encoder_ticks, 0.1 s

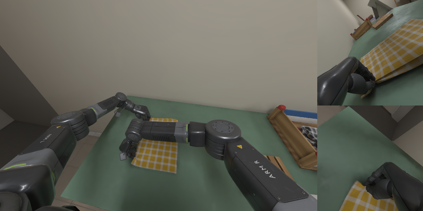R joints 72 -13 -101 74 74 -59 4, 317 207 27, -3 -31 -95, 6 95 -31, 0, tips 14 45 123, 22 53 126, 4 49 125, -12 47 122, -28 49 109. L joints 63 33 -77 42 132 -68 -97, 554 209 28, 3 -27 -96, -8 96 -27, 0, tips 13 -40 124, 20 -52 126, 3 -50 126, -12 -47 122, -28 -49 109. Torso joints 392. Base. Head 12 42. Camera 75 21 630, 73 15 -67, 21 -98 0
2866,1902,896,2886,2885,1373,2096,0,14,45,123,22,53,126,4,49,125,-12,47,122,-28,49,109,2765,2425,1172,2530,3554,1273,945,0,13,-40,124,20,-52,126,3,-50,126,-12,-47,122,-28,-49,109,392,0,0,2048,2185,2525

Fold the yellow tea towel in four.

2866,1903,895,2889,2885,1373,2097,0,17,58,118,20,42,122,4,45,123,-12,47,122,-28,49,109,2766,2423,1172,2530,3553,1274,946,0,16,-56,118,19,-40,122,5,-44,122,-12,-47,122,-28,-49,109,392,0,0,2048,2185,2526
